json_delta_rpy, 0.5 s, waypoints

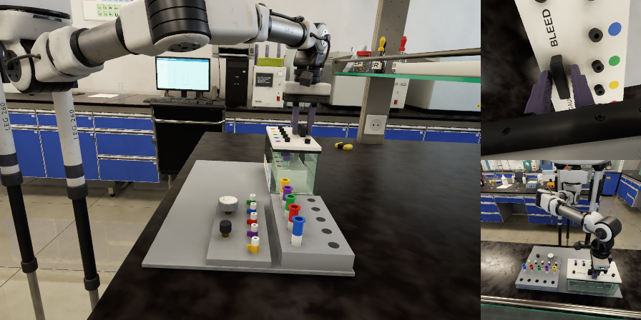R 766 284 153, 0 1 -100, -95 -30 0, 26. Base. Camera 845 -494 302, -29 91 -30, 95 31 4

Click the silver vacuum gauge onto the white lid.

{"arm": {"position": {"x": -1.6, "y": -3.9, "z": 30.4}}, "base": {"forward": -0.2, "left": -0.1, "turn_left": 0.0}}
